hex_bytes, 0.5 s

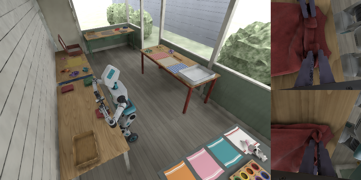R -544 1465 1379, 36 88 -31, 88 -21 44, 8. L -492 1466 1278, 1 90 43, 87 -22 43, 12. Base. Camera 1506, -3 64 77, 100 5 0

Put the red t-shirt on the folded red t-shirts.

80180E7F3800800800DB47F58087FD800800800DC5800800800
